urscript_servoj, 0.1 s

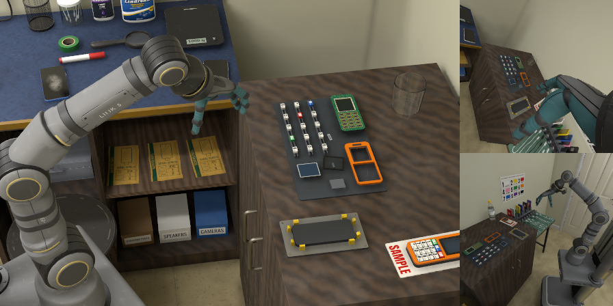R joints 5 -14 -16 75 9 84 -20, 371 -94 382, 0 0 -100, 100 0 0, 81, tips 13 -10 103, 18 89 104, 3 90 105. Torso joints 492. Base. Camera -224 -928 1305, 42 57 -70, 79 -61 -1
servoj([0.0919, -0.2404, -0.2756, 1.3093, 0.1616, 1.4575, -0.3482])
rq_move(0)
set_thumb([0.013, -0.010, 0.103])
set_index([0.018, 0.089, 0.104])
set_middle([0.003, 0.090, 0.105])
set_torso([0.492])
set_base([0.000, 0.000, 0.0000])

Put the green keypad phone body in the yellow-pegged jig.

servoj([0.0920, -0.2397, -0.2761, 1.3081, 0.1619, 1.4581, -0.3486])
set_base([0.053, 0.026, -0.0295])
